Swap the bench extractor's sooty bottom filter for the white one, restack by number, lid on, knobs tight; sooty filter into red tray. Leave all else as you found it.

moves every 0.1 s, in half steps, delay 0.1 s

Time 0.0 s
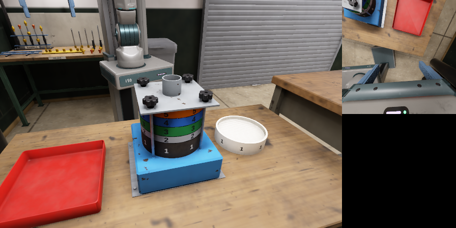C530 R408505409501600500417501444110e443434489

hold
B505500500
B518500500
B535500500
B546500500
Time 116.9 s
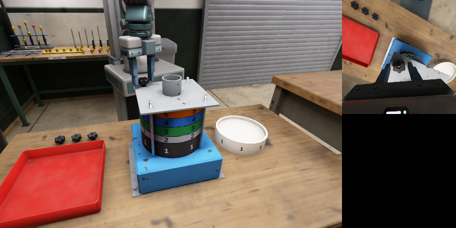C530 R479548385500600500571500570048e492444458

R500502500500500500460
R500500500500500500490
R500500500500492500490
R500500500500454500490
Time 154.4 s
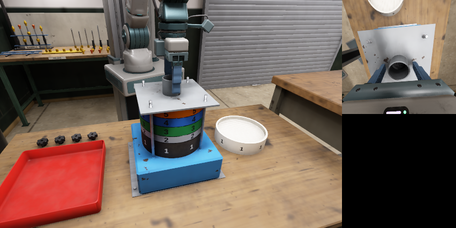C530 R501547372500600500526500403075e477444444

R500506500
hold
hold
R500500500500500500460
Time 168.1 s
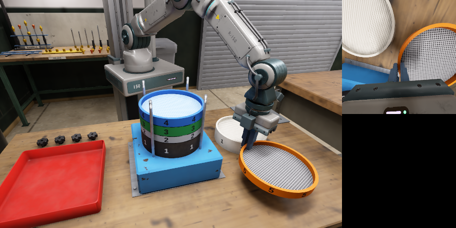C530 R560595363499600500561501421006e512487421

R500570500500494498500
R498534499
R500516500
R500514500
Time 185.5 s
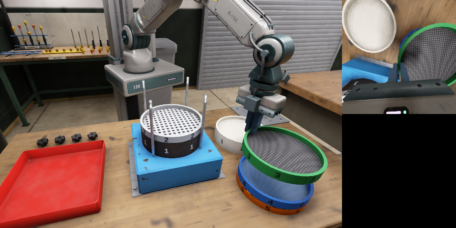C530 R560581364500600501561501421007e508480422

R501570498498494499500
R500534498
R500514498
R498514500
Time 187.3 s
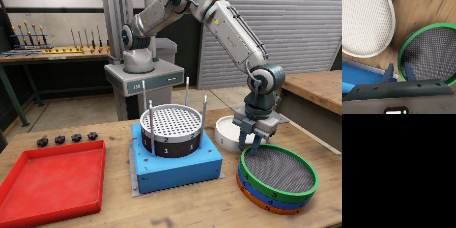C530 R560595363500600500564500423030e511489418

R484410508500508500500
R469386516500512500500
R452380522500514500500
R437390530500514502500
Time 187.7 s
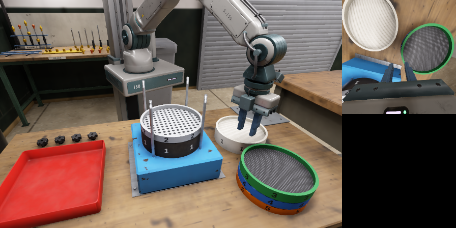C530 R556575366501600500559499419030e506477423

R424398535500516502500
R415408540502516500500
R406416544502514500500
R401428548502514501500
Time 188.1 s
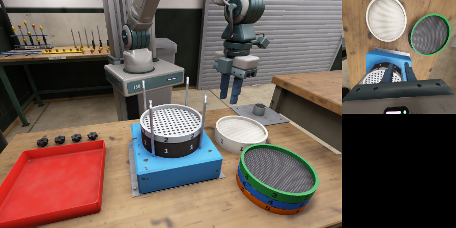C530 R539554373501600500549499413030e494457434

R395440551500514502500
R389456552500514502500
R384478556502514500500
R388510553502514500500
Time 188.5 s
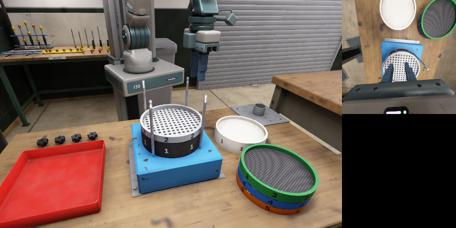C530 R517543384500600499540499409030e479443449

R399550548502514501500
R421582538500514502500
R451600525500514502500
R472594513500512502500
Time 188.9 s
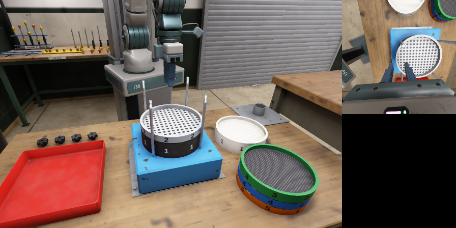C530 R499552393500600500532500405030e471439456

R489570505500508500500e524520463
R496540501500504500500
hold
R500504500
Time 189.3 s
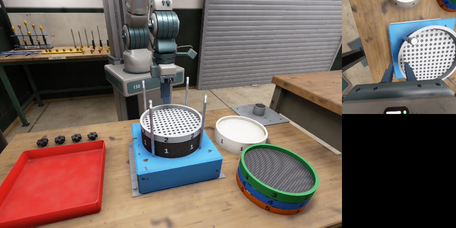C530 R495568395500600500525500403030e475442448

hold
hold
hold
R500520500
R500538500
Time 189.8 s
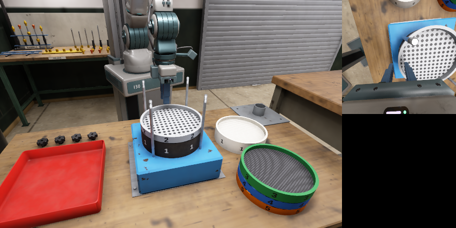C530 R495568395500600500525500403030e475443448

R500534498
R500518498
hold
hold
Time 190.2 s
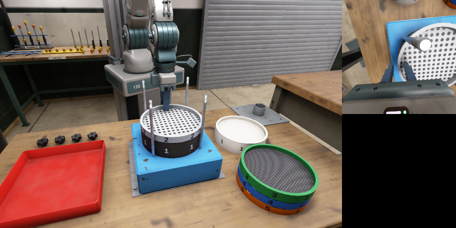C530 R495574394500600500525500403030e477445443

R500500500500500500470
hold
hold
hold
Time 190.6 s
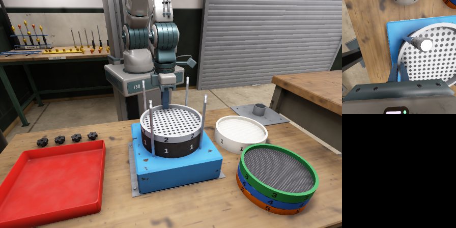C530 R495575394500600500525500403006e477445443

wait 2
R500464500
R500424500
R500394500
R500384500
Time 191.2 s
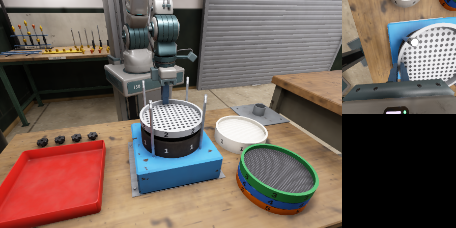C530 R495567394500600501525501403006e475442448

R501380498
R505386497
R526408487500496500500
R551434475500492500500
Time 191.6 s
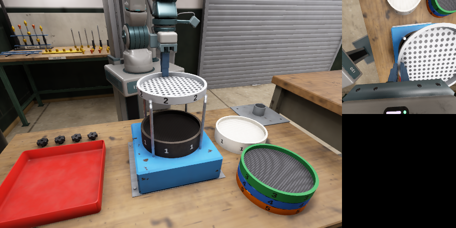C530 R495542394500600500525500403006e468436462

R579460462498488500500
R596476453498488499500
R603492449498486499500
R604504447500486498500
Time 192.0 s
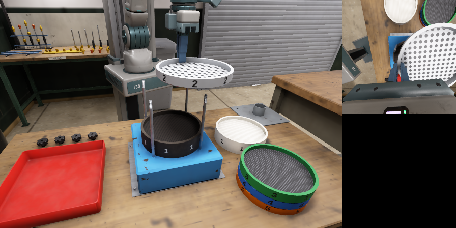C530 R510532387499600501533501406006e473438458

R603518449500488498500
R601530452498488499500
R596544455498486499500
R590556457498486499500
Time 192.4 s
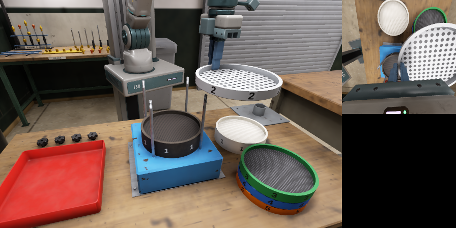C530 R532535377500600501542501409006e485447444

R582572459498486499500
R573582463498486499500
R561594470498488499500
R548600476498488499500
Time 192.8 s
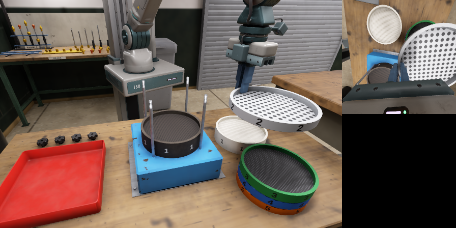C530 R550550368500600501551501414006e498462431

R536608481498486499500
R528612487498486499500e536564472
R516614492498486499500
R507606496498488499500
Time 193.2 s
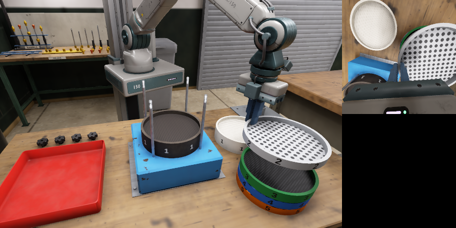C530 R558570364500600501558501419006e506477423

R501572498
R500536498500498500500
R498516500
R498516500
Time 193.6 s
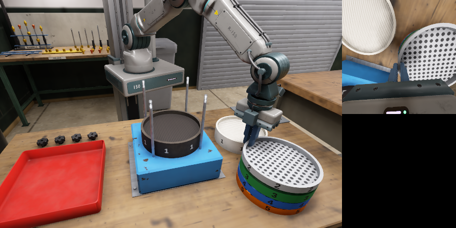C530 R561589363500600501564501423006e510486419

R498508499498500499500
R498504500
hold
hold
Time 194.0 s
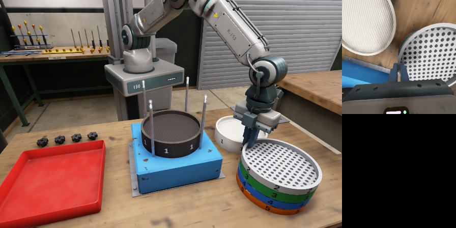C530 R560591363500600500564500423006e510487419

R500500500
hold
hold
hold
R500500500500500500523
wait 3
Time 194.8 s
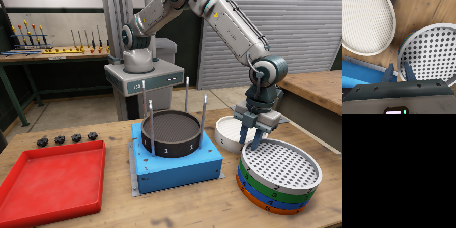C530 R561591363500600500564500423029e510487419

R498492500
R498476500
R492450502500502500500
R482418509500508500500
R465396517500512500500
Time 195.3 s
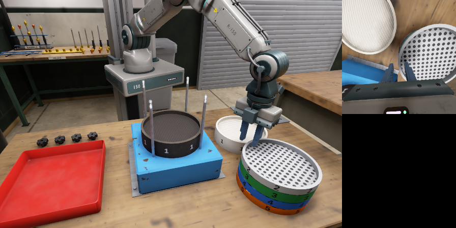C530 R560587363500600500564500423029e509483420

R449394525500512500500
R436402531500512500500
R426410533502514501500
R419418537502514501500
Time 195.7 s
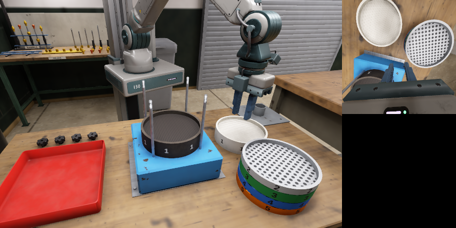C530 R550564368501600499556499417029e499465429

R413426540500514500500
R408434544500514500500
R404442547502512500500
R401456548502512501500
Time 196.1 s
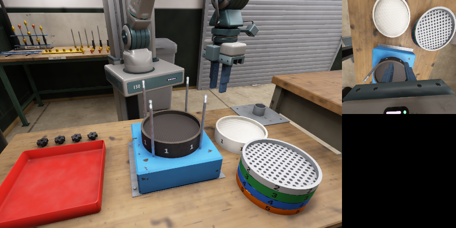C530 R534549376501600499549499413029e486449441

R395476551500514502500
R395504551500514502500
R403538547502512500500
R420568536502512500500
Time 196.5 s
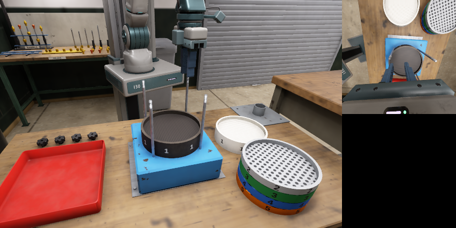C530 R509542388500600499538499408029e473439454

R443594527500512502500
R463604517500512502500
R480596511500510500500
R489576505500508500500
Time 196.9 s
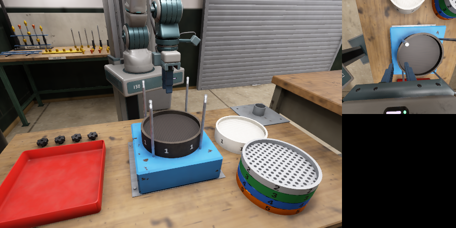C530 R496561394500600500530500405029e472440451

R496552501500506500500
R500530500500504500500
R500512500
hold
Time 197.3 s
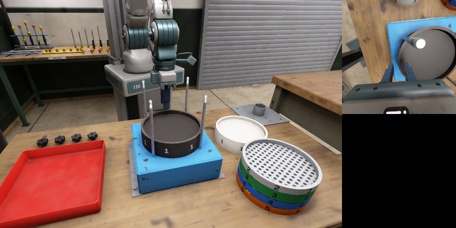C530 R495573394500600500525500403029e475445444

R500500500
hold
hold
R500520500e514510488
R499540502
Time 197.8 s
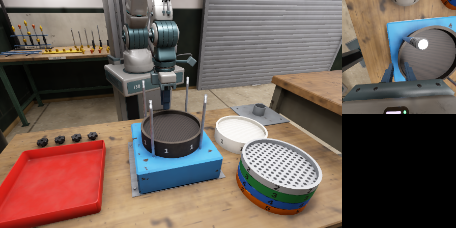C530 R495574394500600500525500403029e475445443

R500536502
R500516500
R500504500
hold
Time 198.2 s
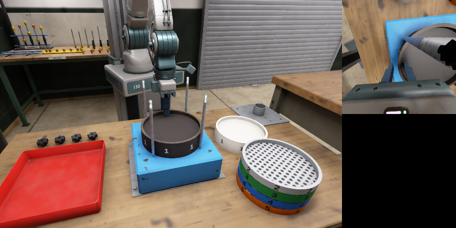C530 R495580395500600500525500403029e478448439

hold
R500500500500500500470
hold
hold
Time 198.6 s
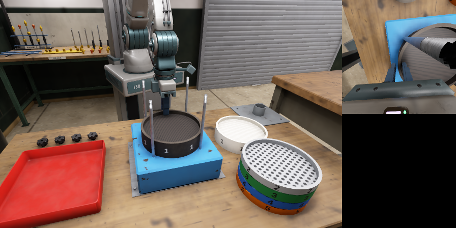C530 R495580394500600500525500403006e478448439

hold
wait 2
R500474500
R500448500
R500422498
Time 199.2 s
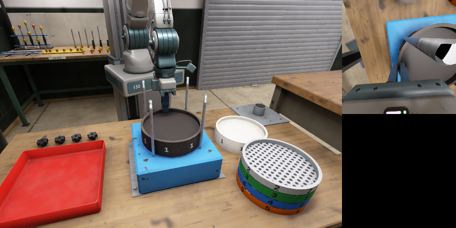C530 R495577395500600501525501403007e477447440

R500404498
R501398498
R500398500
R500400500
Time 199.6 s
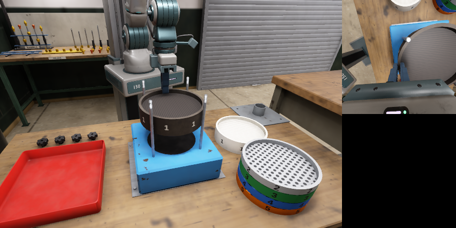C530 R495557395500600501525501403007e472440453

R500400498
R500400498
R497406497
R475426490
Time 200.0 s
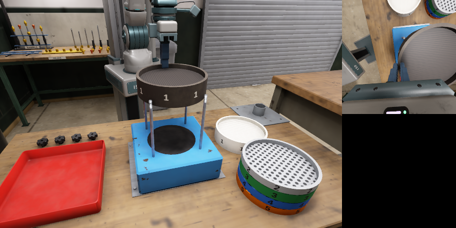C530 R495536395500600501526501403007e466435464

R446450483
R417472473
R397488468
R390500466
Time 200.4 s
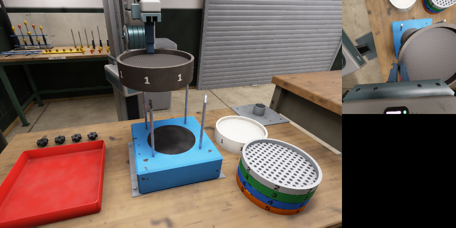C530 R482527391500600501526501403007e462434469

R390508466
R390518466
R393526467
R395534469
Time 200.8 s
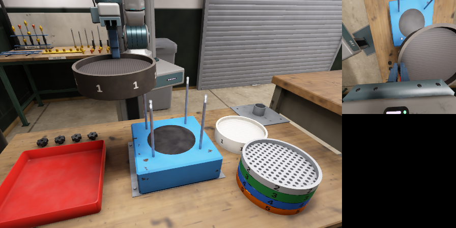C530 R458530383501600501526501403007e460435464

R397540468
R402548469
R404556471
R411564473
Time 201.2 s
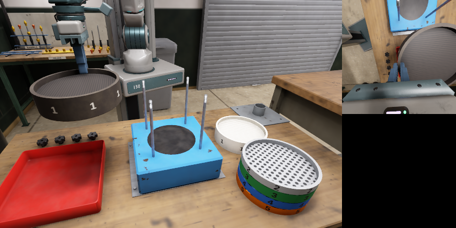C530 R439538377501600501526501403007e456439452

R420572477
R429582479
R437592481498500500500
R449598484e473548433
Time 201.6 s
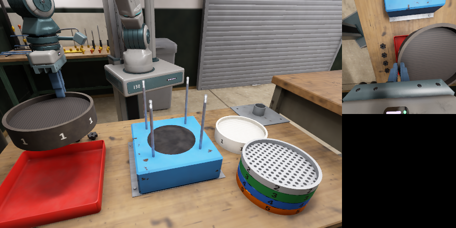C530 R419556371500600501525501403007e450446438

R462602487
R475600492
R486592495
R495566497
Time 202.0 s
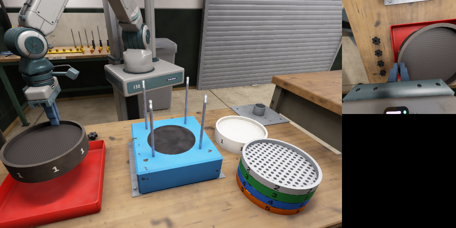C530 R411579369500600501525501403007e443457424

R500540500
R502516500
hold
hold
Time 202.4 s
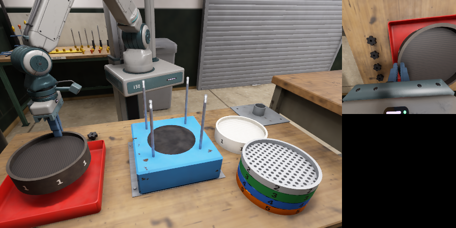C530 R411587368500600501525501403007e441463418

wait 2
R497508495
R495522489
R496538491
R500548498496500499500
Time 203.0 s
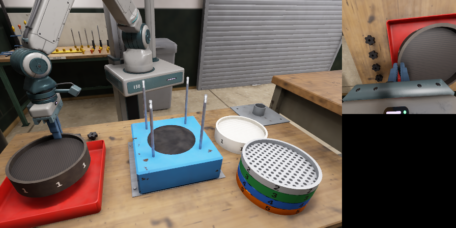C530 R410589367500600501525501403007e440465417

R500550502
R500546500
R502530500
R500514500
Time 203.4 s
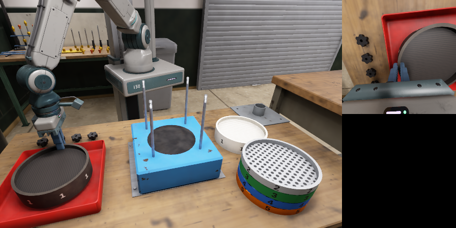C530 R410600367500600500525500403007e437471412

hold
R500502500
hold
hold
R500498500
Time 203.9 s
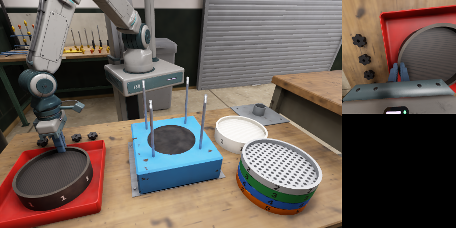C530 R410601367501600499525499403007e436472412

R500498500498500500500
hold
hold
R500500500500500500523
hold
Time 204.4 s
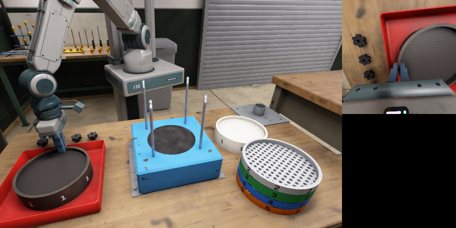C530 R410601367501600499525499403007e436472412

hold
hold
R500492500
R500474500502500501500
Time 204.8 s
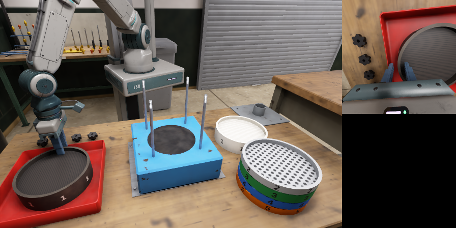C530 R410601367501600499525499403030e436472412

R506448500
R519414501
R533390502500502500500
R552386503
